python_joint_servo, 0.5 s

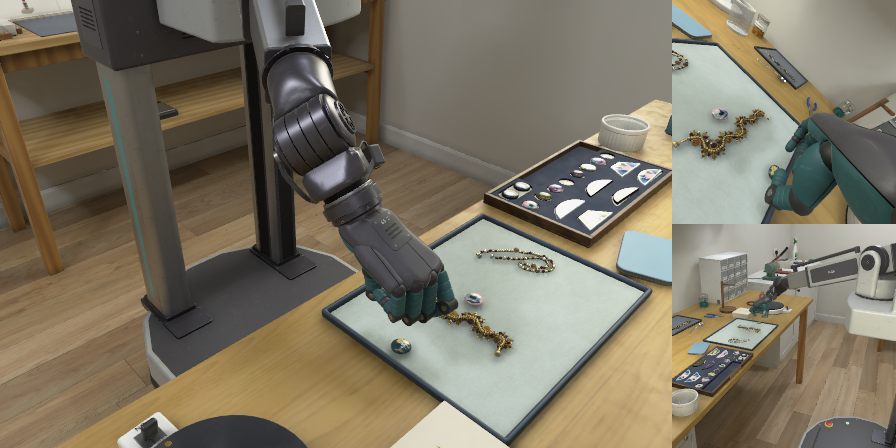R joints 29 70 127 35 -44 -58, 661 -243 797, 3 2 -100, 99 16 3, 12, tips 18 26 104, 17 69 105, 7 36 86, -9 31 78, -19 32 70. Torso joints 697. Base. Camera 973 -639 1234, -62 57 -53, 67 74 0
arm.servo_j([0.512, 1.229, 0.127, 0.611, -0.775, -1.015])
arm.gripper.move(0.012)
arm.move_thumb(0.018, 0.026, 0.104)
arm.move_index(0.017, 0.069, 0.105)
arm.move_middle(0.007, 0.036, 0.086)
arm.move_ring(-0.009, 0.031, 0.078)
arm.move_little(-0.019, 0.032, 0.070)
torso.move(0.697)
base.move(0.000, 0.000, 0.000)

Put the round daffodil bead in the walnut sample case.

arm.servo_j([0.504, 1.181, 0.132, 0.551, -0.639, -0.880])
arm.move_middle(0.007, 0.037, 0.086)
arm.move_little(-0.018, 0.032, 0.071)
